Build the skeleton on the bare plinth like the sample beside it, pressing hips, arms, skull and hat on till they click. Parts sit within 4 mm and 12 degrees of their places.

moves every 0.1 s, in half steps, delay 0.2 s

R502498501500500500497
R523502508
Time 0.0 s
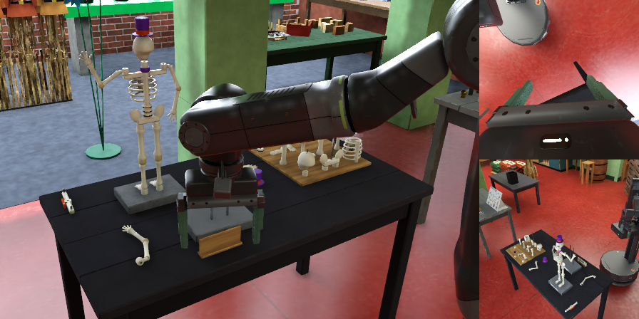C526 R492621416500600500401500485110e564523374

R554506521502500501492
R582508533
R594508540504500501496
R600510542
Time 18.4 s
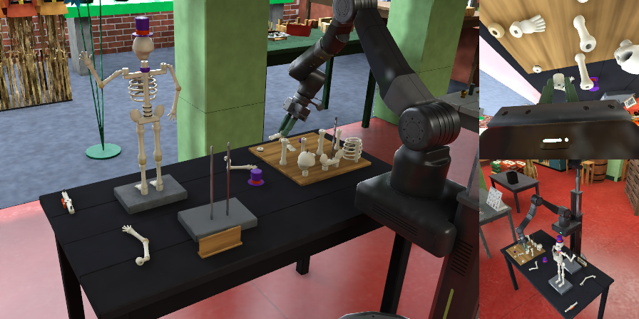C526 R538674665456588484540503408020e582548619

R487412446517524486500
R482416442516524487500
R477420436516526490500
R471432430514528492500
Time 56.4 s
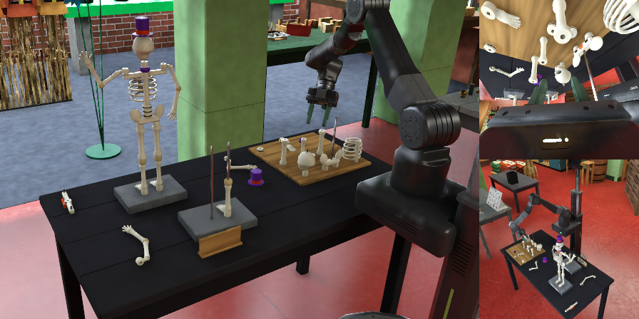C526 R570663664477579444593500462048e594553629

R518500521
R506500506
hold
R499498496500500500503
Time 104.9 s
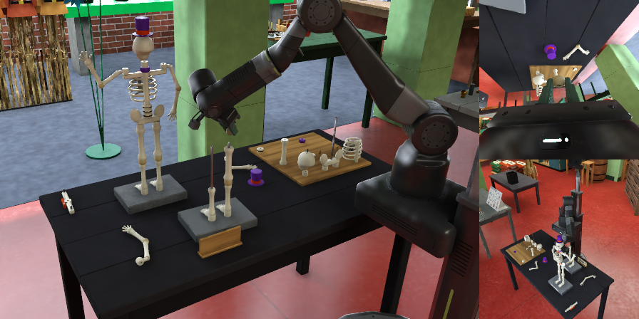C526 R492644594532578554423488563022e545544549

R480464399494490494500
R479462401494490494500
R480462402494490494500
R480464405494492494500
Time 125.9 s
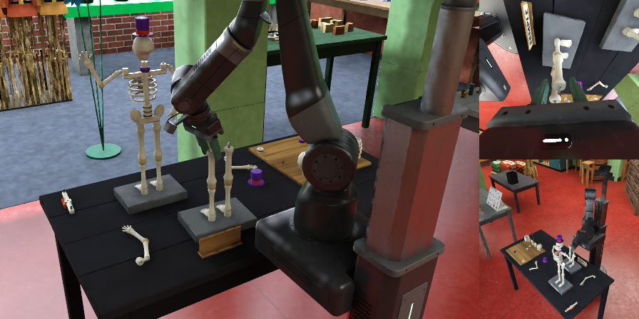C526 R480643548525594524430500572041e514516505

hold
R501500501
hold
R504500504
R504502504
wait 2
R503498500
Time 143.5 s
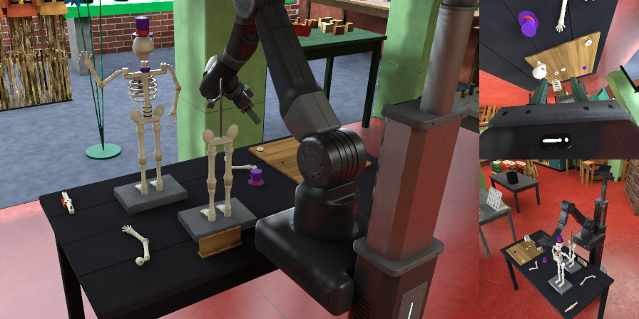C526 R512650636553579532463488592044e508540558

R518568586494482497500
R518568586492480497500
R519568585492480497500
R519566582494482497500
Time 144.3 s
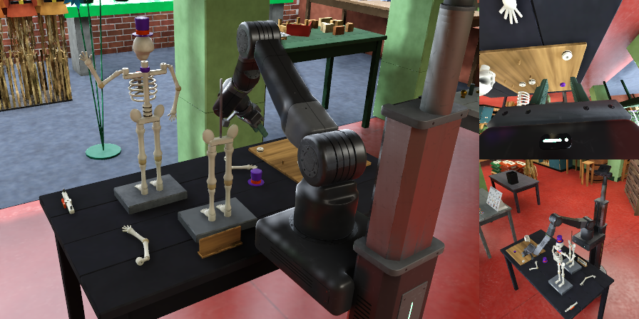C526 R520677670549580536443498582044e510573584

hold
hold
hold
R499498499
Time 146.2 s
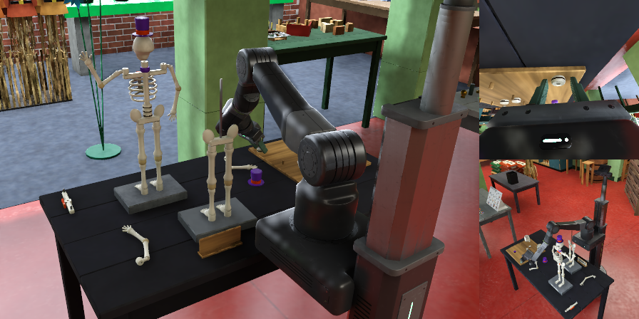C526 R520698679546580538437500578044e510591591

R500498497500500500473
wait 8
R500496497
hold
hold
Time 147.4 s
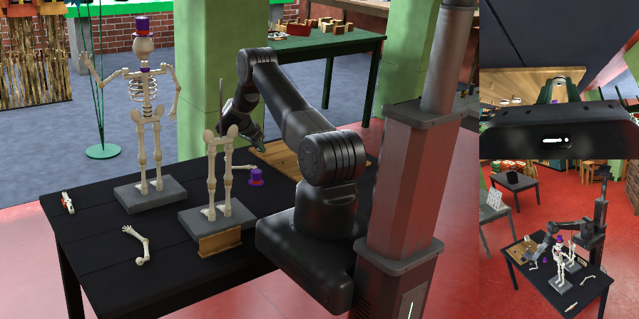C526 R520698679546580537437500578026e510591591

R500498497
hold
R500494497
R499472493
R499446484
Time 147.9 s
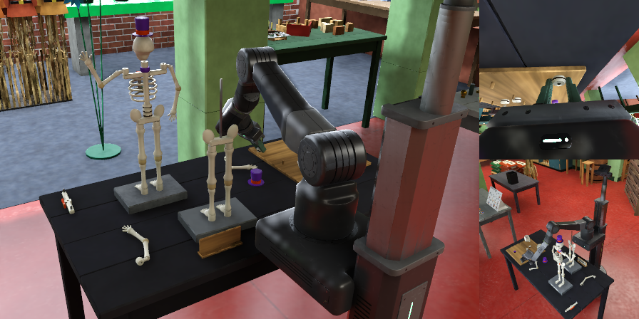C526 R520698679546580537437500578026e510590591

R496434462499498507500
R492434438496494513500
R489430424494494514500
R489430418494494514500
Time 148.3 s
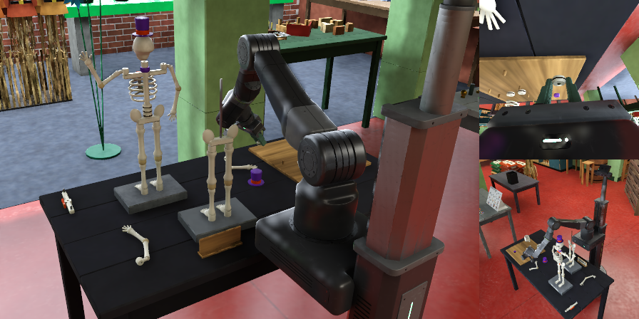C526 R520687674543582538436498577026e511580588

R488430416494494514500
R488430416494494514500
R488428416494494514500
R489428415494492514500
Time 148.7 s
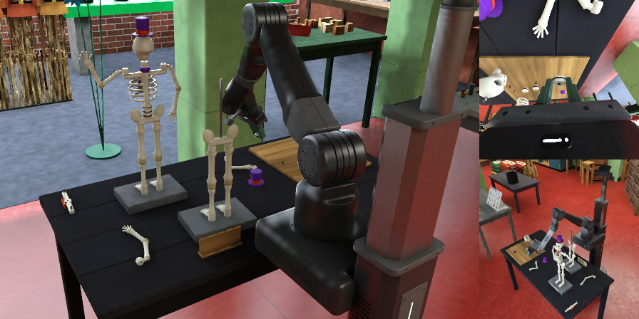C526 R517672657532587537433494574026e513557576

R488430416496492516500
R489430418496494516500
R489428418496494516500
R488428416496492516500
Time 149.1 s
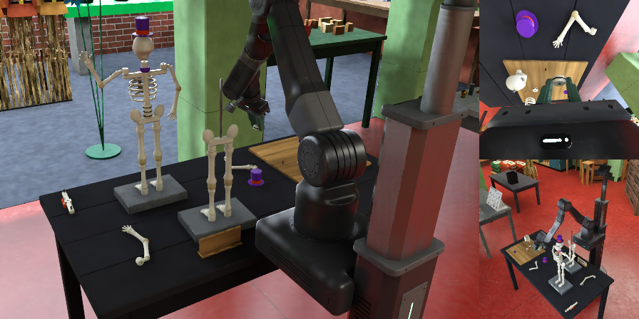C526 R515658639521591536429489570026e518538561

R486428418494492514500
R486428418494494514500
R485426419496494513500
R484424421496494510500
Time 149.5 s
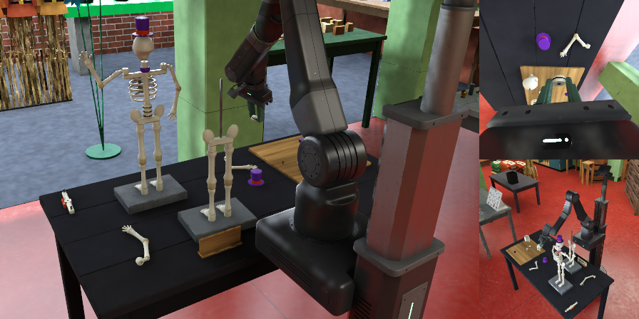C526 R512642622509594534427483566026e524524542

R479422425
R476420428497498503500
R474418431496500501500
R474418433497502497500
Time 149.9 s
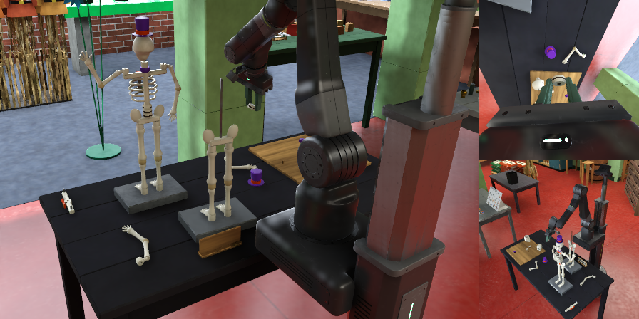C526 R508626605502595532426480564026e533514522

R469416438499504493500
R466416440499504490500
R465416442499506487500
R464418440499506484500
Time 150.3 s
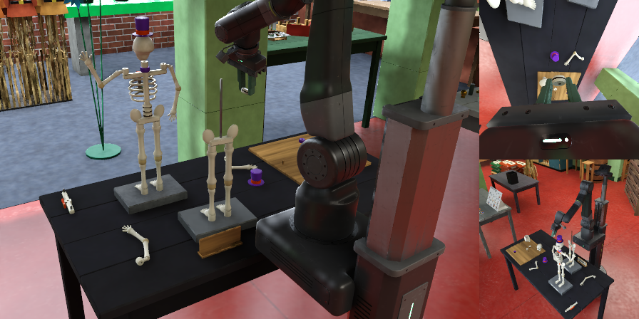C526 R502609591505595531427482566026e541510506

R464422435502506482500
R465430428504506479500
R467440421509506477500
R469450415511506475500
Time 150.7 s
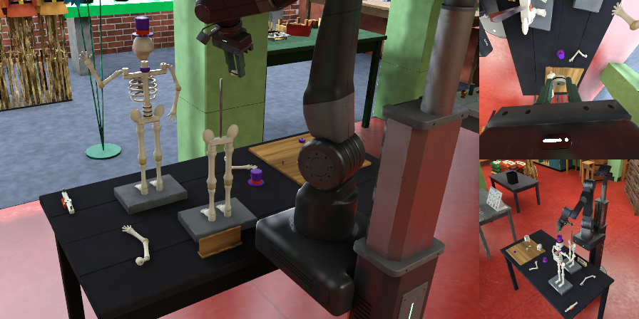C526 R495592578518593531428490569026e546509498

R474462411513506473500
R475474415514506475500
R482492433511504480500
R488508456507502484500
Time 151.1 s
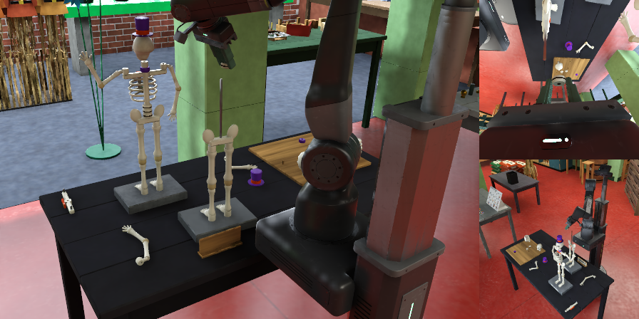C526 R489583559535585538429497571026e547509496

R494510480
R497504494
hold
hold
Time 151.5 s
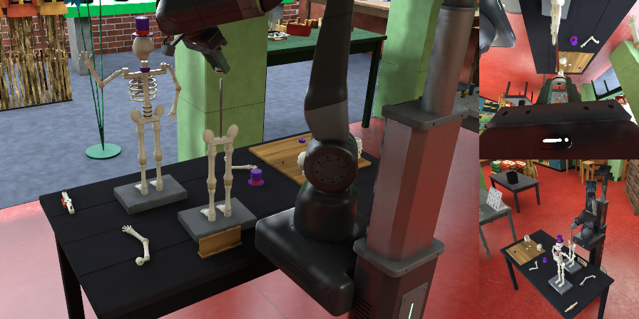C526 R486583551543580542430500572026e543509496

hold
hold
R501500501
R503502503
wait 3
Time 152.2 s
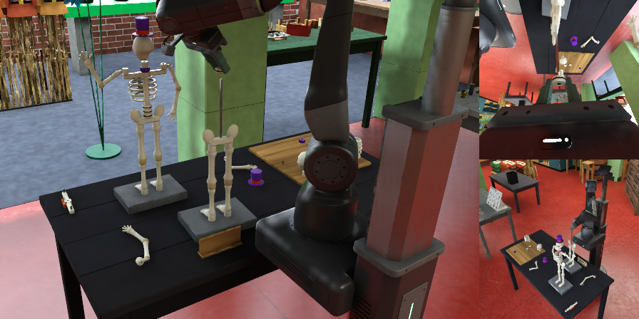C526 R487584551543580542430500572026e543509496

R500510500
R501520499
R501524499
R501524501
R501534501
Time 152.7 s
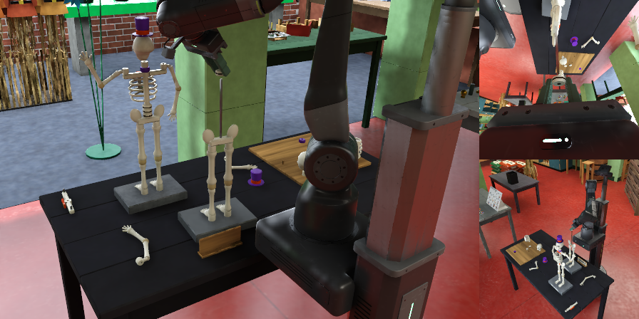C526 R487585551543580542430500572026e542509496

R500548500
R500566500
R500582500
R500588500
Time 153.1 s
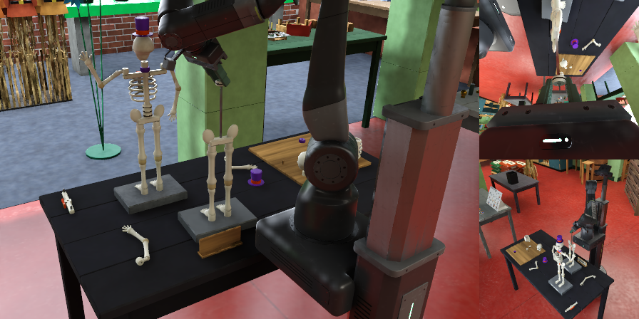C526 R487593551543580542430500572026e539509497

R500588500
R501588501
R501586501
R500574500
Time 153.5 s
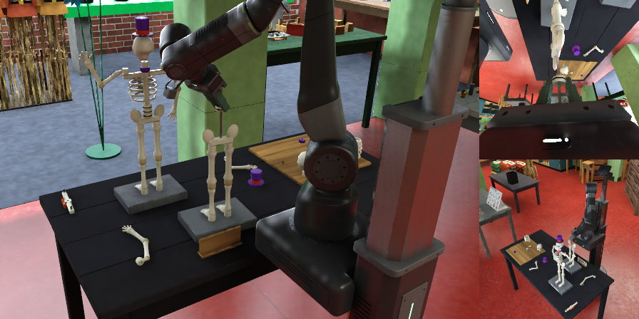C526 R487612551543580542430500572026e529511499

R500556500
R500530500
hold
hold
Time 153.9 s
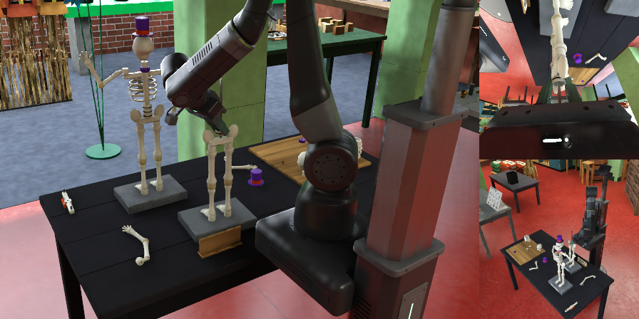C526 R487626552543580542430500572026e518514501

hold
R500498500500500500515
hold
hold
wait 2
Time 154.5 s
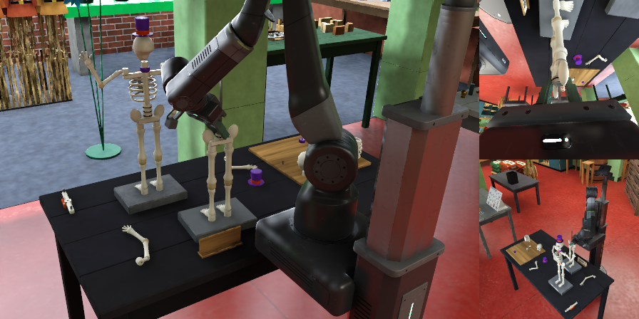C526 R487629551543580542430500572026e517514501

R503498500
hold
hold
hold
R490472484
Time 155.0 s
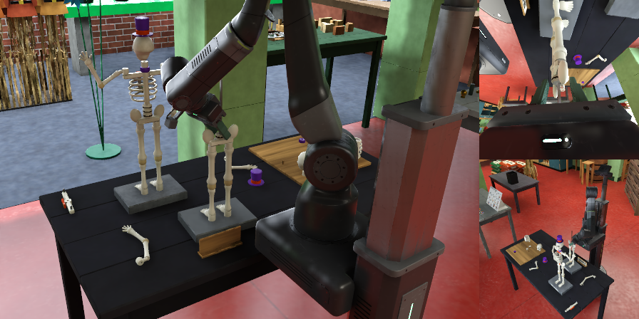C526 R486629551543580542430500572041e517514501

R480446466501498501500
R489432443503494503500
R508432428503492503500
R527430425503490503500
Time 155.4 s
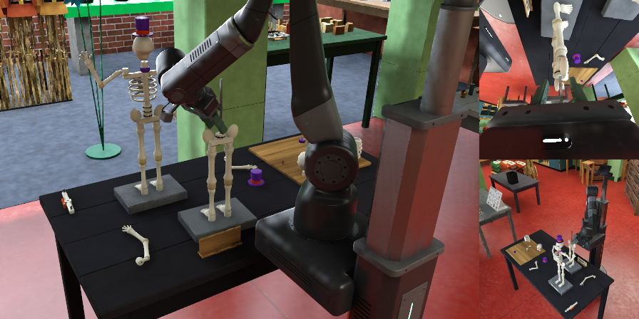C526 R484622547542580543429499571041e521513499

R544430437501490501500
R568444481503494497500
R588462526504500493500
R593482560506506492500
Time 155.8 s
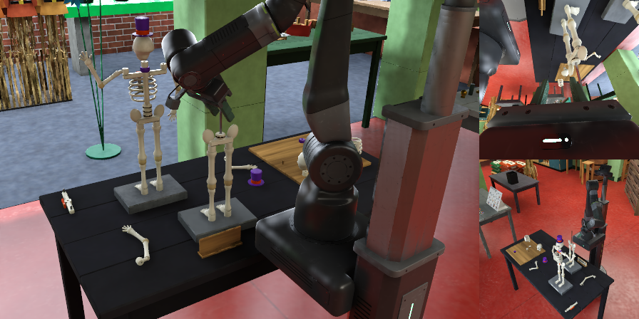C526 R490607532537580548424496565041e540509494

R590494574506508492500
R586500581504508490500
R582502583506508489500
R580504584507508490500
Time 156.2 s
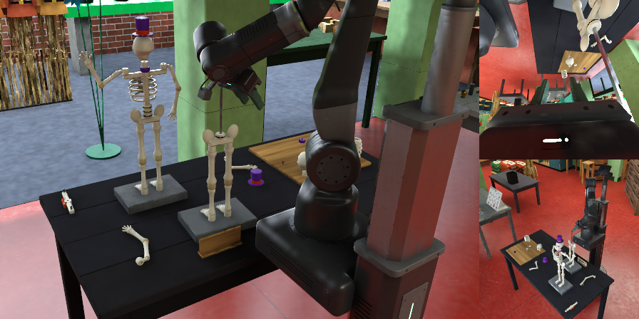C526 R509603545543576549427498568041e555509494

R581504585507506490503
R581504585507506490500
R580504584507506490500
R580504584507508490500
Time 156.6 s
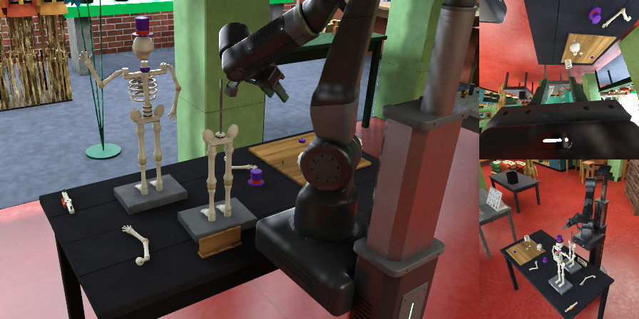C526 R527604563551570549431501572041e556509492

R581504585507508490500
R580504587507506490500
R579506585507506490500
R579508585507506490500
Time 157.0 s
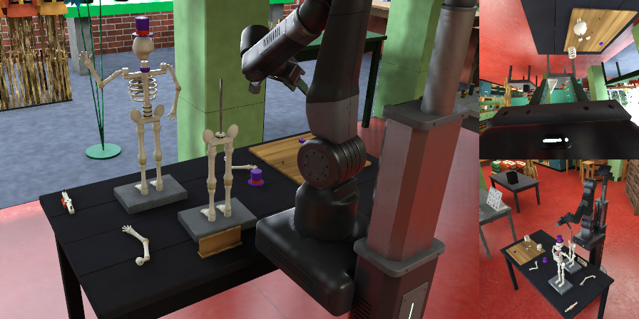C526 R544605581559565548435502576044e550509495

R577514587506506492500
R572524587506506494500
R566536587506506497500
R556550585503506500500
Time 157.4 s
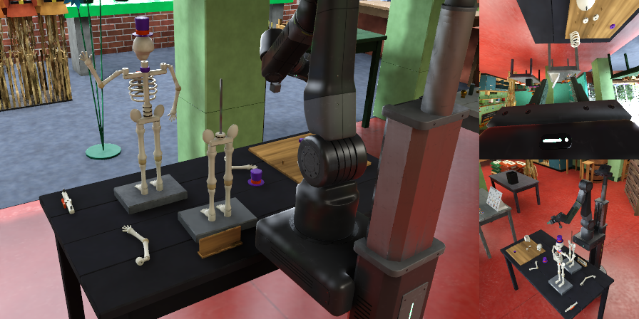C526 R560607599565559548439503579044e545510507

R549562584500506503500
R539574579500508506500
R531582574499508507500
R521590569496506510500
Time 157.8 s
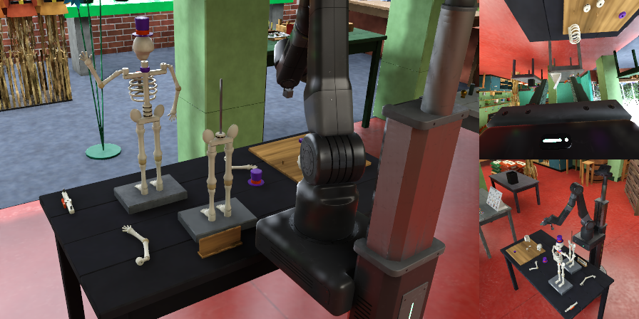C526 R572618617567559545444501582044e543515529

R514594565496506513500
R511596562496506513500
R508596559496506513500
R508596559494508511500
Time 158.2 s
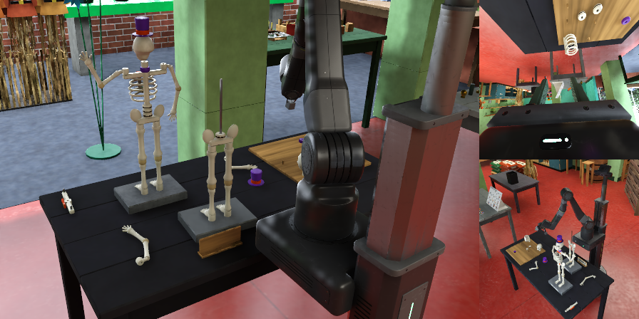C526 R576637632565565539448500586044e543525552

R508596559494508511500
R510594558494508511500
R511592557496508513500
R508590557496506513500
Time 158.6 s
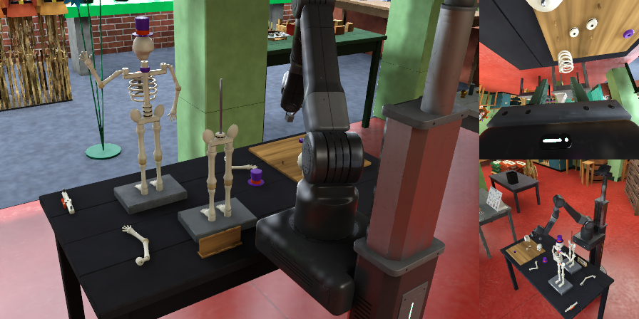C526 R578658645561572532454500589044e543541571

R507584552494506511500
R505568542494506508500
R504550530497504506500
R503524514500502503500
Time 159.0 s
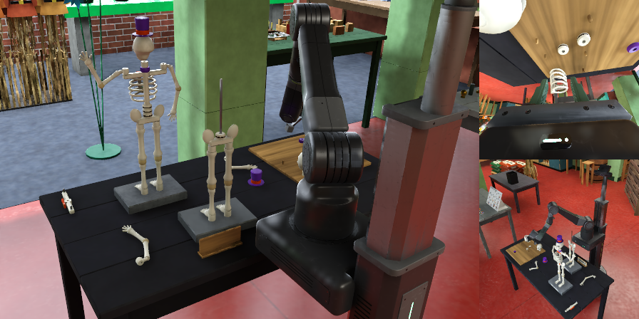C526 R580678657556579526459500591044e544558585

R500506503
hold
hold
hold
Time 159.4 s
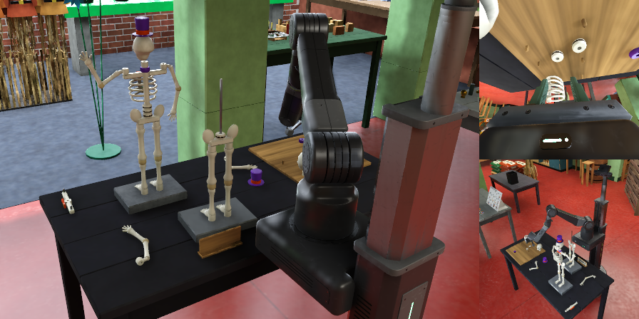C526 R581683660555580524460500592044e544565589

hold
R500496497
R499494496
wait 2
R500498497
hold
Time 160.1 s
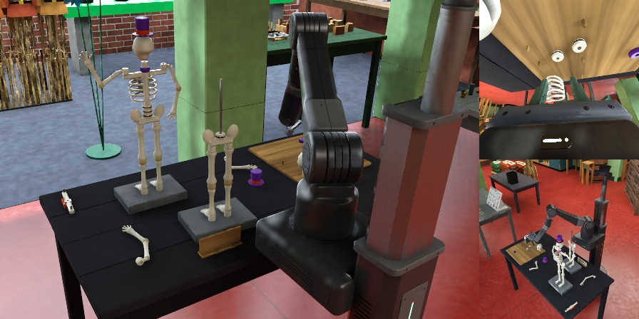C526 R580682660555580524460500592044e544565589

R500510497
R499532499
R499550499
R499552499
R499546499
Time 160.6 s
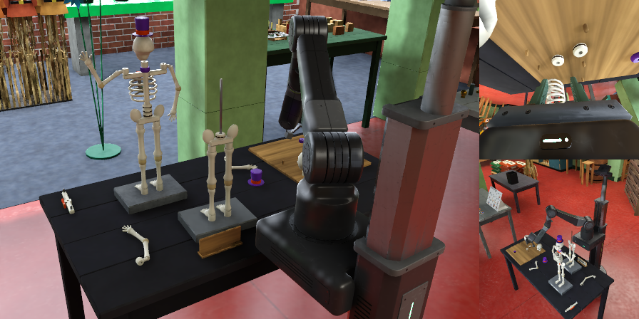C526 R580685660555580524460500592044e544567590

R500540497
R500526497
R500510497
R499500499
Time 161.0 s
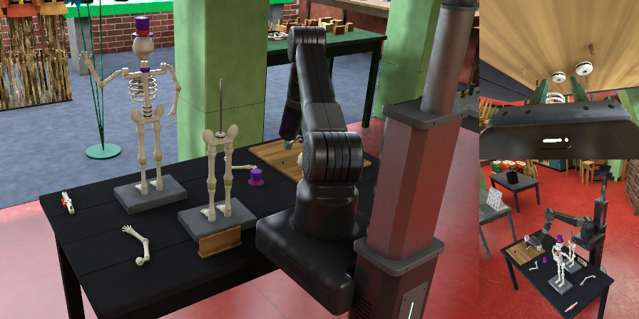C526 R581697660555580524460500592044e545575594

hold
R499498499499500501460
R500498497499500501460
R500498497500500500460
hold
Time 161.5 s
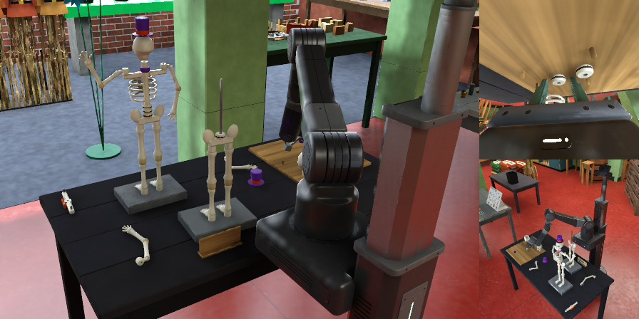C526 R580698660555580524460500592044e545576594

hold
hold
hold
R500498497500500500460
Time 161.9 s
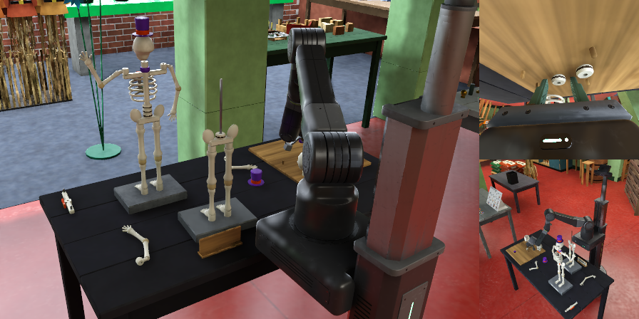C526 R580698660555580524460500592044e545576594

hold
hold
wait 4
R494470494499498501500
R487442487496498504500
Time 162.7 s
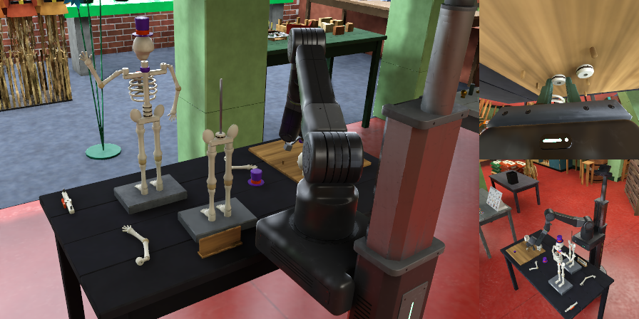C526 R580698660555580524460500592025e545576594

R468428470490496510500
R449428452484494515500
R438426440486492517500
R435426437490494513500
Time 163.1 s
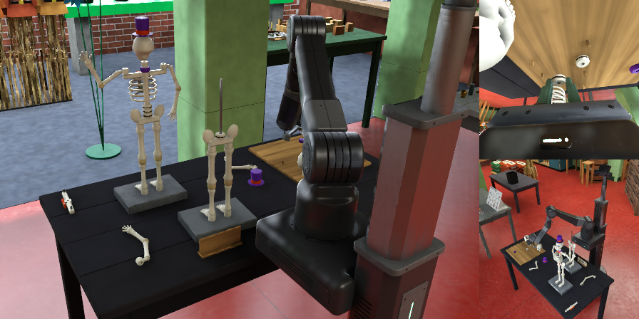C526 R576687656550584521457503590025e543567590

R437426439494494511500
R438426440497494508500
R438424440500496506500
R437424439501498504500
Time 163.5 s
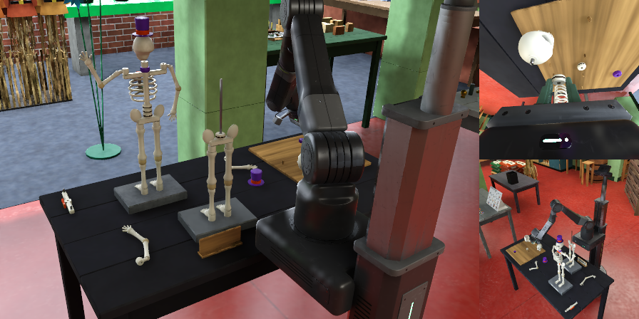C526 R564673645542589518453504588025e537549578

R437424439503498503500
R440426439504496504500
R441426440506496503500
R441424440504496501500
